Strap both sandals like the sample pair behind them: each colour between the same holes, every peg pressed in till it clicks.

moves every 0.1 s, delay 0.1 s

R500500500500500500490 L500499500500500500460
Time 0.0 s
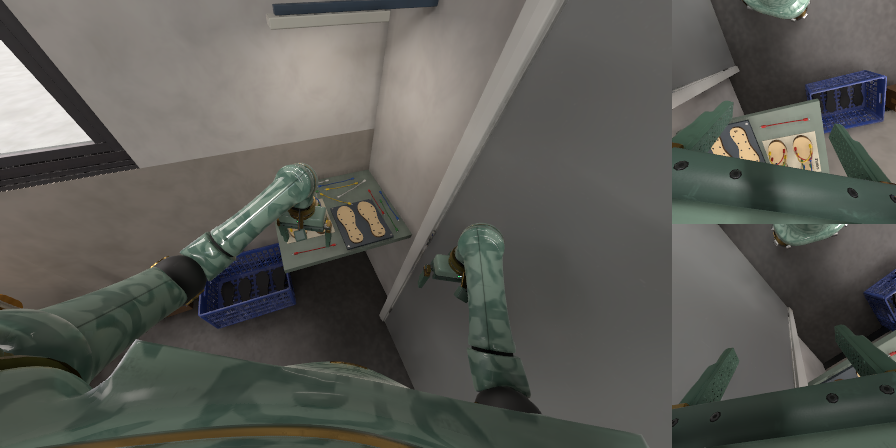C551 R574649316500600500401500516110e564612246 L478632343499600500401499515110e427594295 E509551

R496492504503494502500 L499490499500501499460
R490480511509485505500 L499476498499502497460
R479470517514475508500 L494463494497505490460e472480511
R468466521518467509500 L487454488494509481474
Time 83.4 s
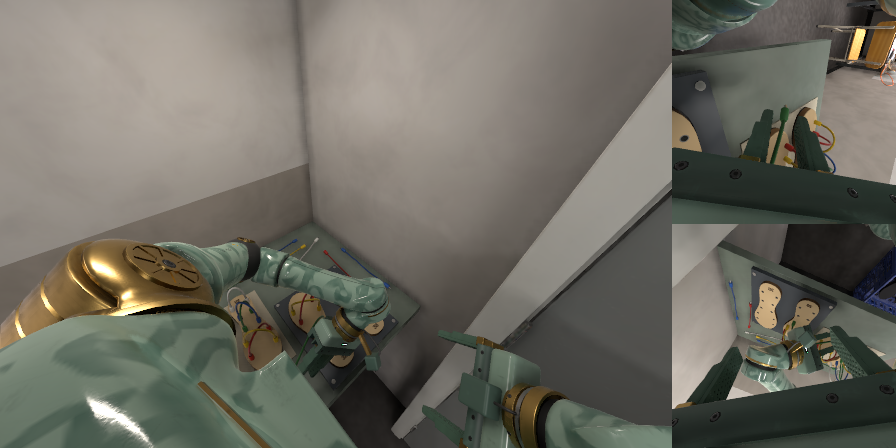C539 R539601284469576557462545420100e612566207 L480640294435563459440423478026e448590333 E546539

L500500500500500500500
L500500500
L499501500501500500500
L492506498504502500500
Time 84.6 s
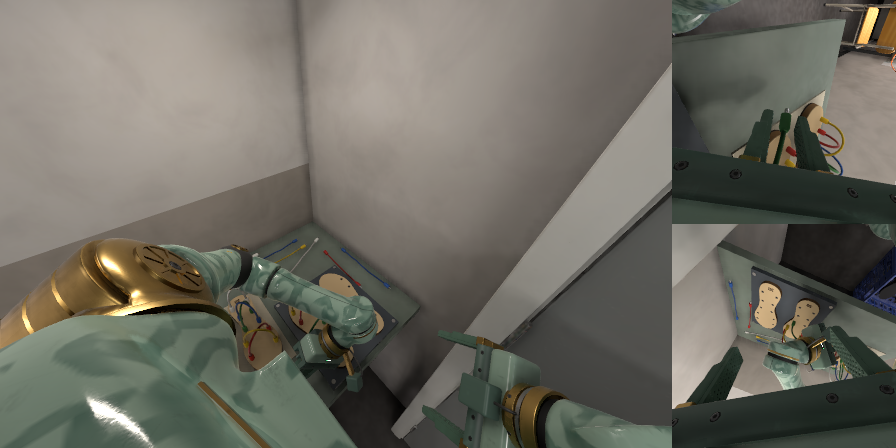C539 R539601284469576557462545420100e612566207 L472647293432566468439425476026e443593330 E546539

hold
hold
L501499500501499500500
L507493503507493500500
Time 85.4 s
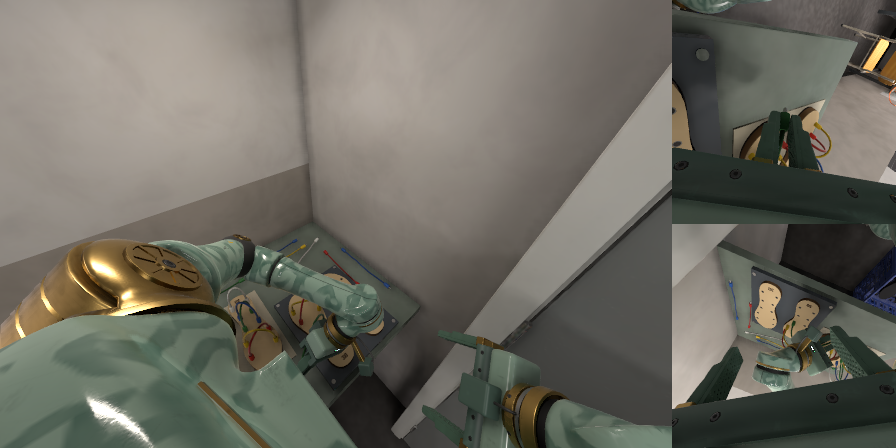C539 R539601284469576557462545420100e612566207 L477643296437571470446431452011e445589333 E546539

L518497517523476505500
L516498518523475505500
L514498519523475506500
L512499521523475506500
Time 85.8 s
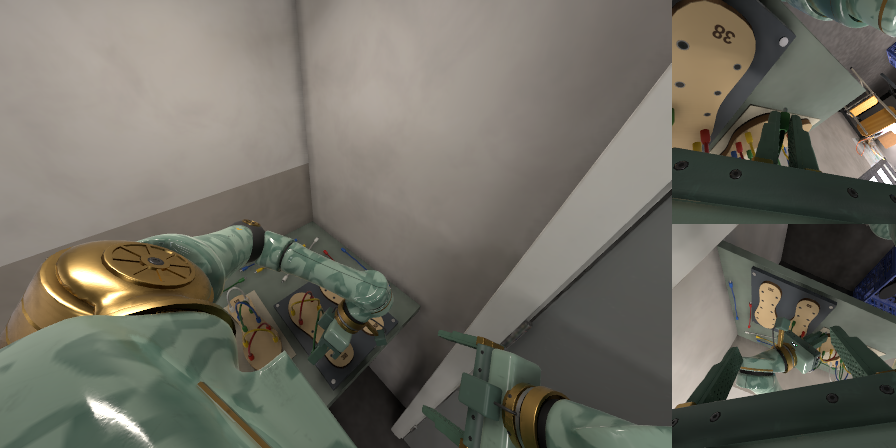C539 R539601284469576557462545420100e612566207 L485641304442577474479455413011e450582339 E546539

L510500522523476506500
L506503523523477505500
L503506523523479504500
L500512517517486502500
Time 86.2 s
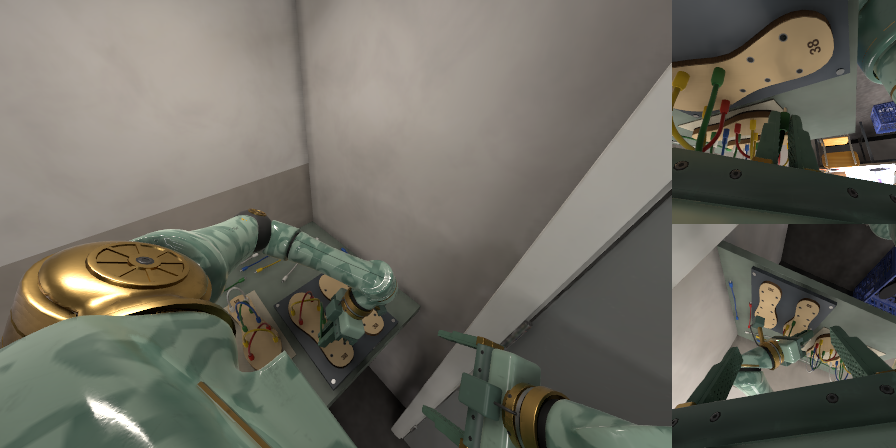C539 R539601284469576557462545420100e612566207 L489641312443580480511484402011e454578342 E546539

L499516510510493500500
L499512504
L500504501501500500500
hold
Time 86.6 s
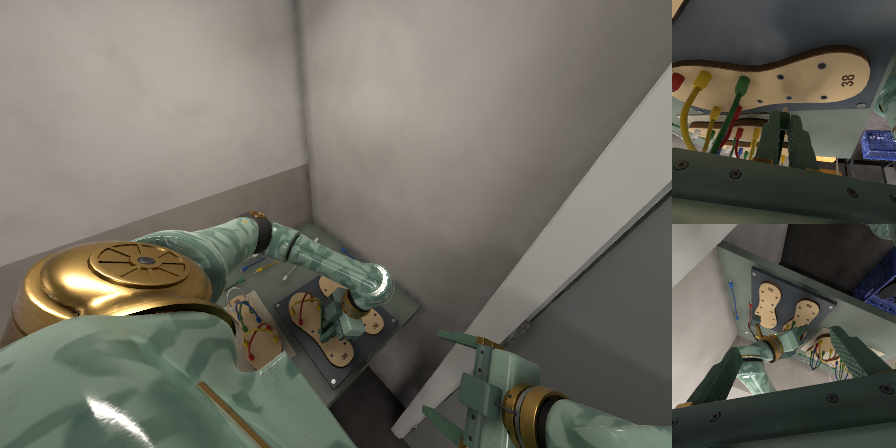C539 R539601284469576557462545420100e612566207 L489647317444582486525501403011e453579341 E546539

hold
L500504499500500498500
L500508499500500496500
L500509499
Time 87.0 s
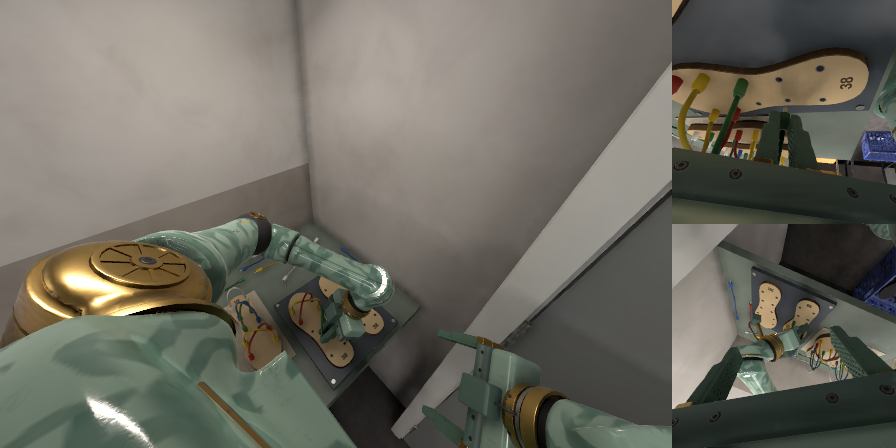C539 R539601284469576557462545420100e612566207 L489648317445582487525501403011e453579341 E546539

L500507499499500498500
L501505500
L500504500500500500500
L500503500
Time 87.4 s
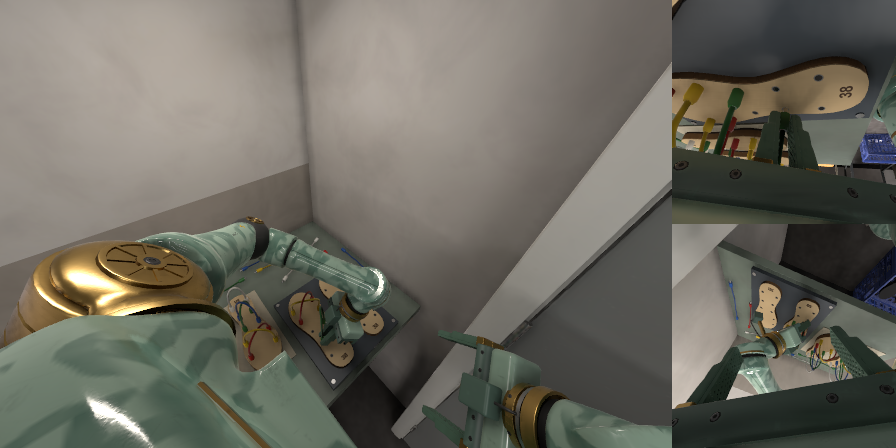C539 R539601284469576557462545420100e612566207 L489651317448584486525499403011e452581340 E546539

hold
hold
L499506500
L499509500
L499512499
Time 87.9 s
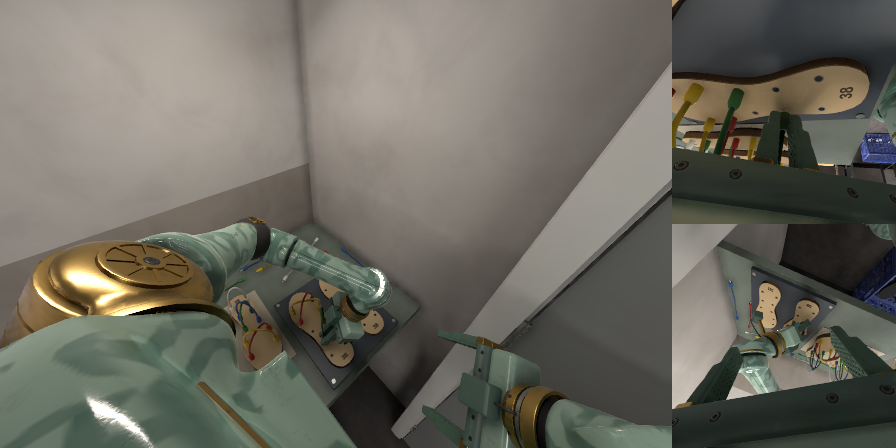C539 R539601284469576558462545420100e612566207 L489651317447583486525500403011e453582340 E546539

L499511499
L499508499
hold
hold
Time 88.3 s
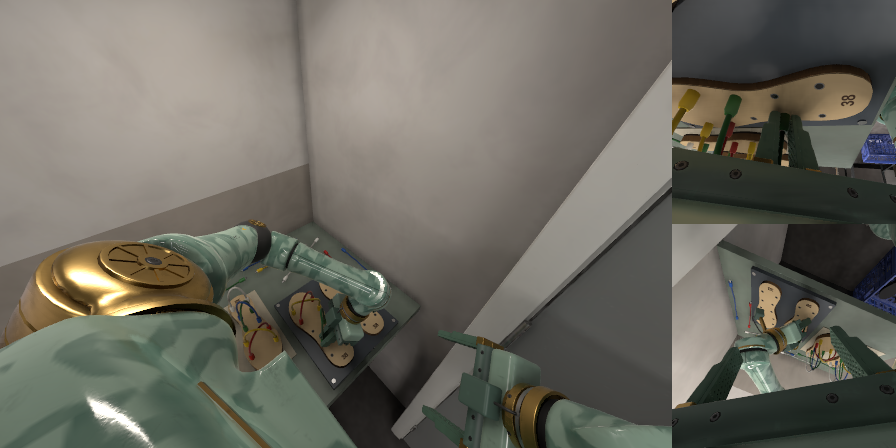C539 R539601284469576558462546420100e613566207 L489653318446583486525500403011e453583339 E546539

L499505500
L499503500500500499510
L499502500500500499508
hold
hold
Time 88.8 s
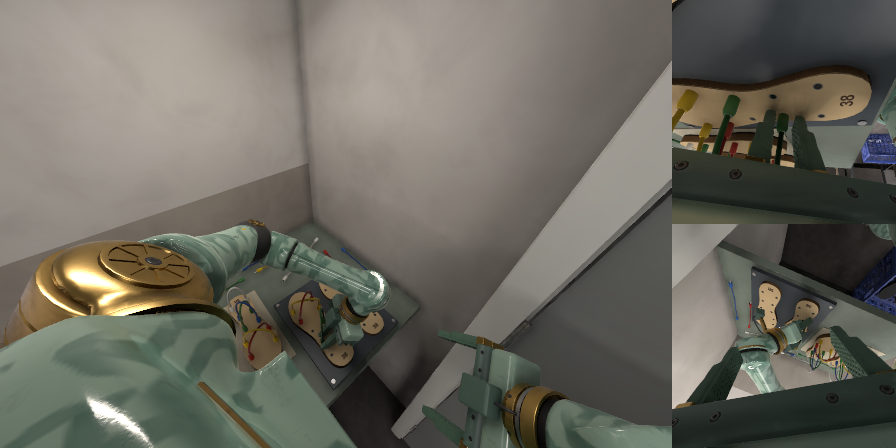C539 R539601284469576558462545420100e612566207 L489653317447583486525500403021e452583339 E546539

L501500499
L506491501
L512480504500499499500
L518473510501497498500
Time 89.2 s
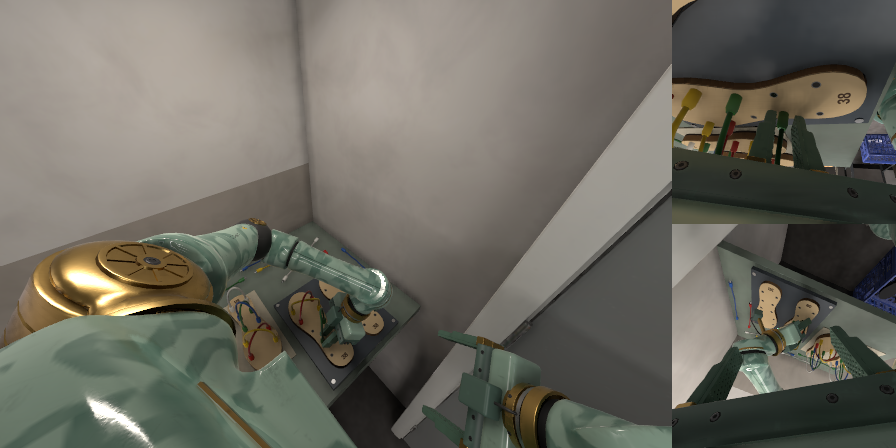C539 R539601284469576557462545420100e612566207 L490652317447584486525500403019e453582339 E546539

L521473518503493495500
L523482532508483486500
L524493546512475478500
L524499554514474473500
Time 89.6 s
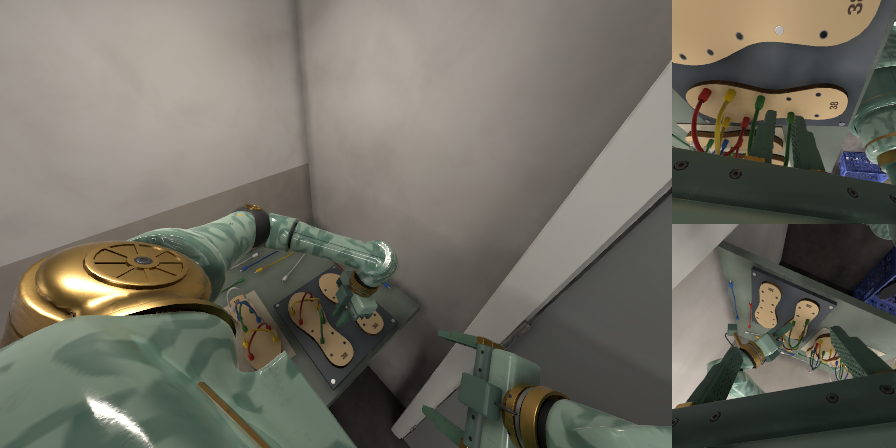C539 R539601284469576557462545420100e612566207 L500642328463592485542503410019e453576343 E546539

L524501556515477471500
L525500556517482470500
L525498556518486470500
L524496557519491471500
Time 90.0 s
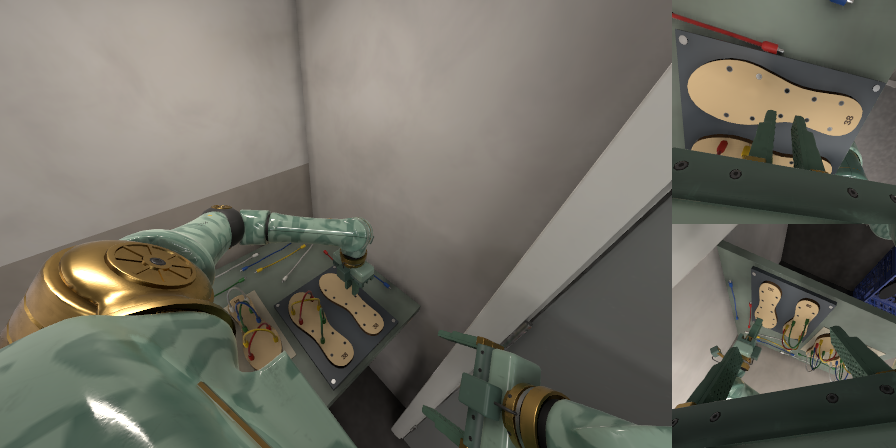C539 R539601284469576557462545420100e612566207 L511642352506600502568497427019e439574341 E546539

L522494557521495472481
L521496555524499475500
L519499550525502479500
L514507537521503485500
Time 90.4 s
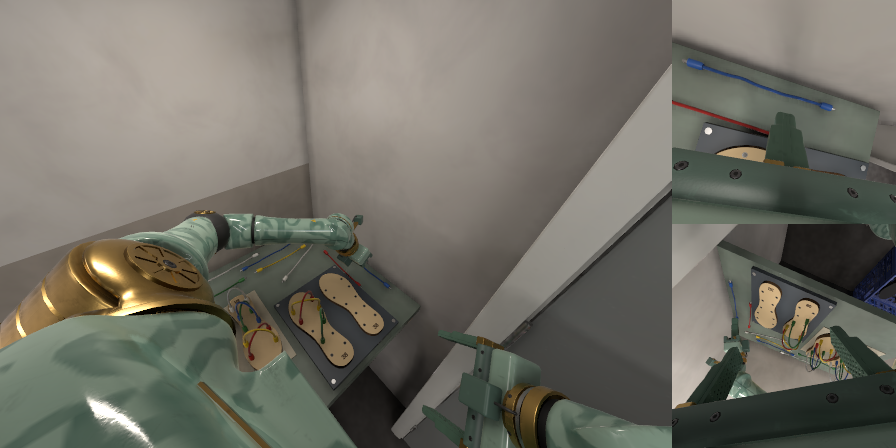C539 R539601284469576557462545420100e612566207 L521640376541585532570493429000e432576338 E546539

L508514524516503491500
L503520513511502495500
L501521505507502497500e504519489
L500515501504501499500e502513491
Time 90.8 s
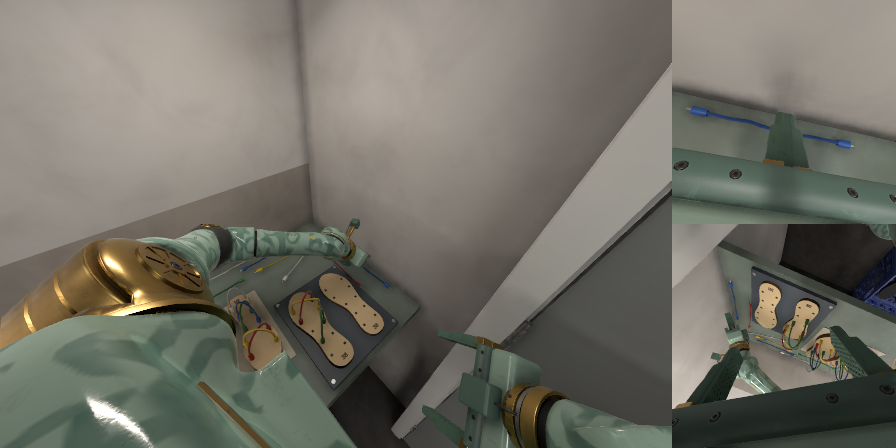C539 R539601284469576557462545420100e612566207 L524646385552572546567499425000e432582335 E546539

hold
hold
hold
L504509502
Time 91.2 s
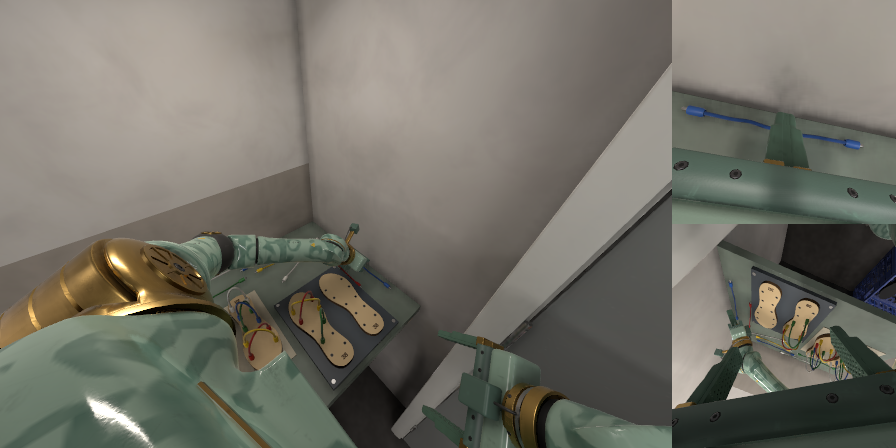C539 R539601284469576557462545420100e612566207 L524649385553570548566501425000e433585332 E546539

L508518505
L506519505
L503516502
L500513500
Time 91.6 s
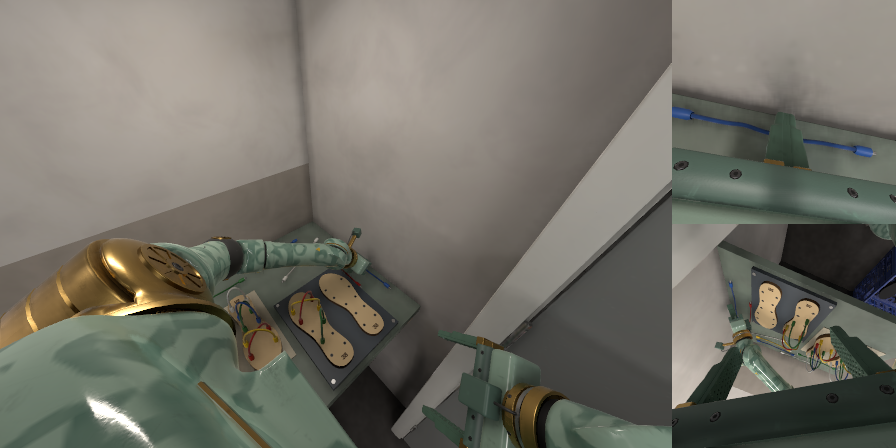C539 R539601284469576557462545420100e612566207 L526655387553570547566501425000e437588332 E546539

L499509499
L500505499
L499502498
L493502494
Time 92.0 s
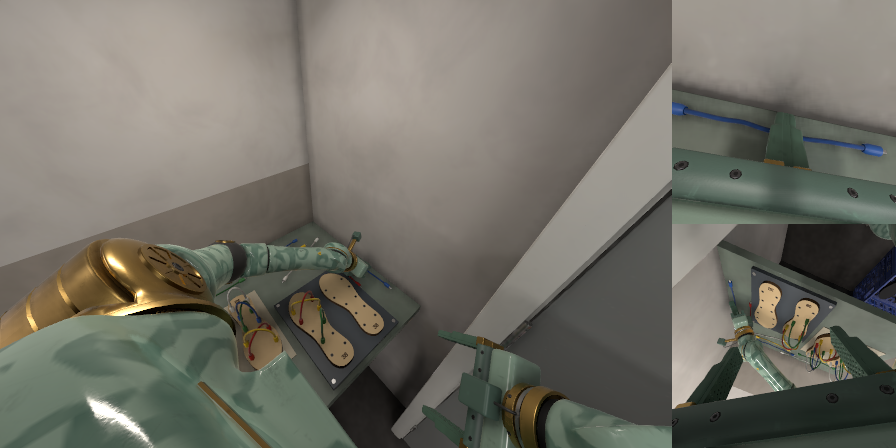C539 R539601284469576558462546420100e612566207 L527659387553570548566501425000e439590331 E546539

L487501489
L485497487
L487491489
L493481495
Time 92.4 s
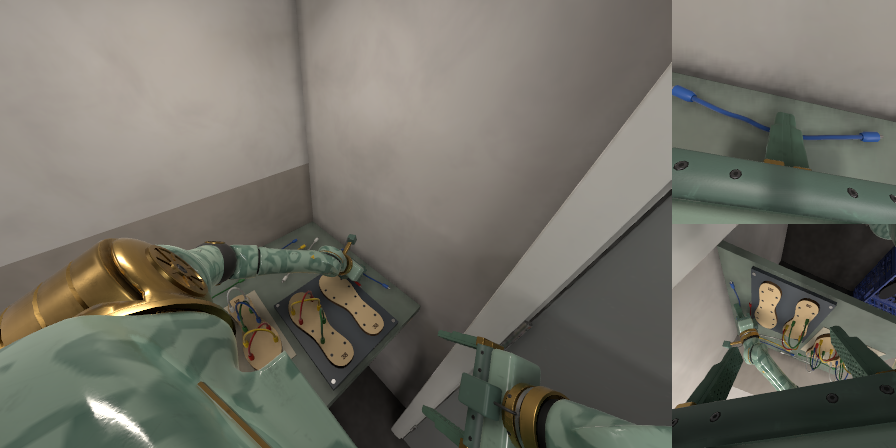C539 R539601284469576557462545420100e612566207 L522658383553570548566501425000e434589330 E546539

L498477498
L500483500
L500493500
hold
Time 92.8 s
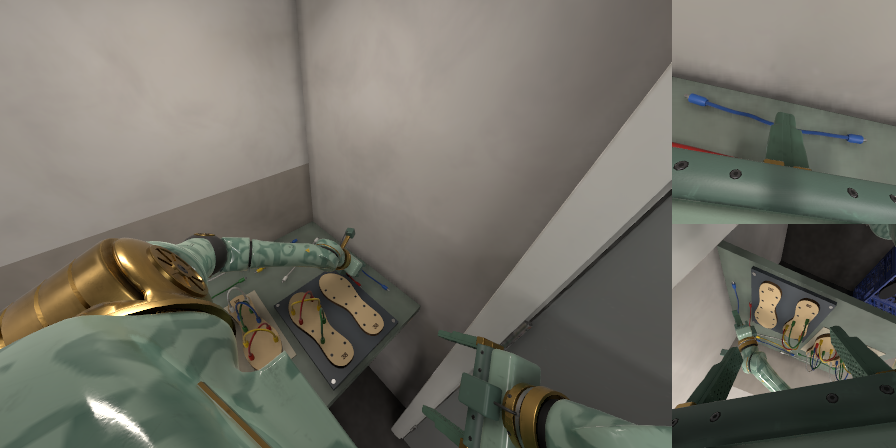C539 R539601284469576557462545420100e612566207 L521650382553570548566501425000e430585331 E546539

hold
R500499500 L500499499
R500494500e500492500 L500494499e500492502
R500486499501500499500e499481499 L501485500500500499500e501478506
R499478499e499473498 L501477500e502468508
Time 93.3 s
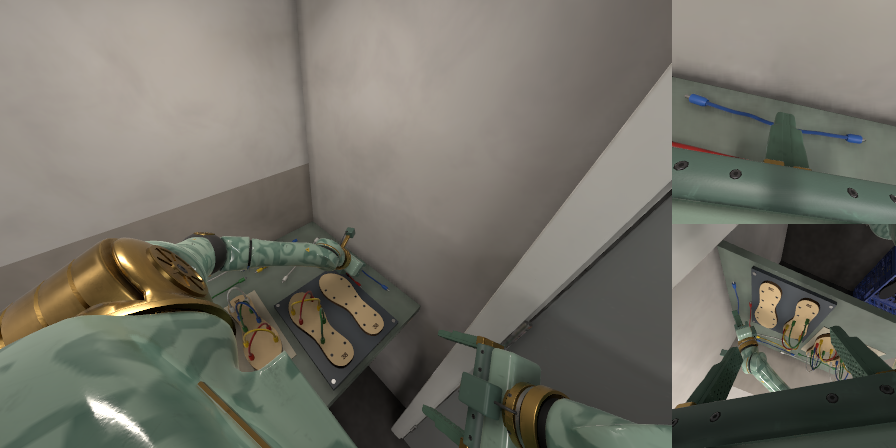C539 R539600284469576557462545420100e612565207 L521650382553570547566501425000e430584332 E546539

R499474499500500500500e499470499 L500474499e502466507
R500475499e499471499 L500475499e501468506
R500479500e499475498 L500479500e502472504
R500483500e498478497 L500483500e503474503
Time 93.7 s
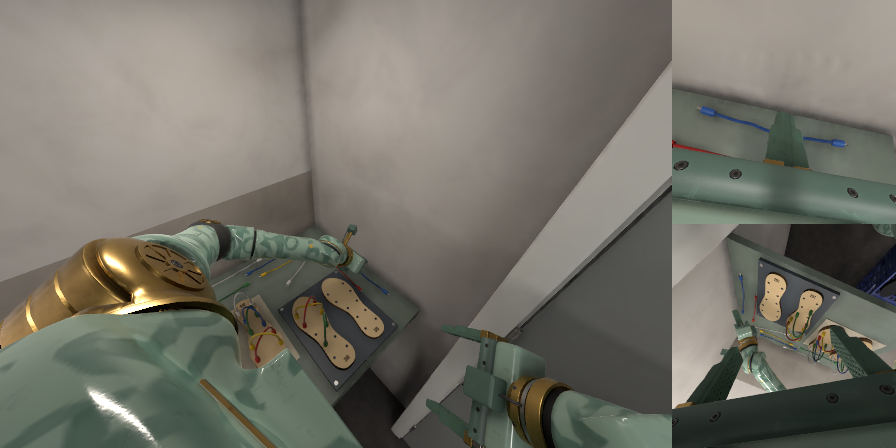C539 R541599285470576558462546420100e614562208 L523648384554570548566500425000e432579336 E546539

R500488500e498482497 L500488499e505478502
L500495499e504488502
hold
hold
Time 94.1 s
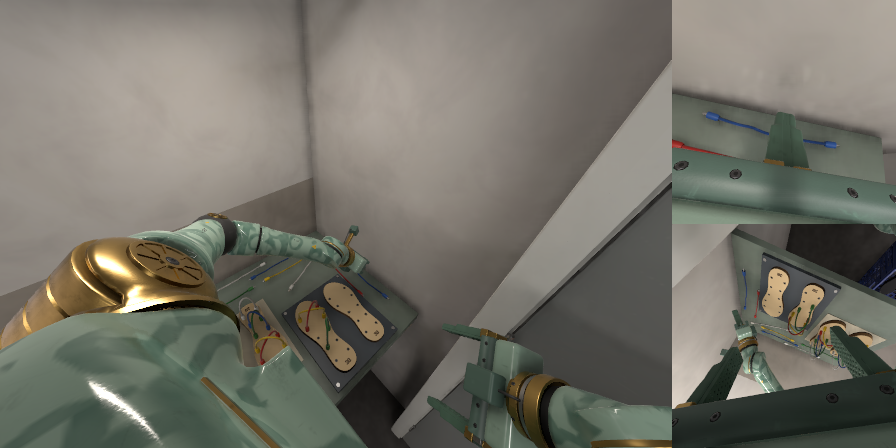C539 R542601287469576558462546420100e614562208 L524650385554570548566500425000e435578338 E546539

hold
hold
L496499506501496501535
L492502514502490501500
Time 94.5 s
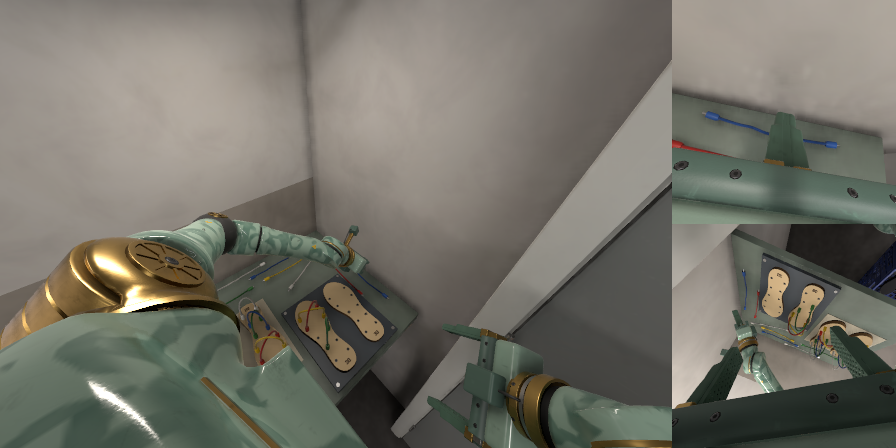C539 R542601286469576558462546420100e614562208 L524650385554570547566500425000e435578338 E546539

L485514525503481500500
L478523533504473499500
L470517538506466497500
L466505539507464496500
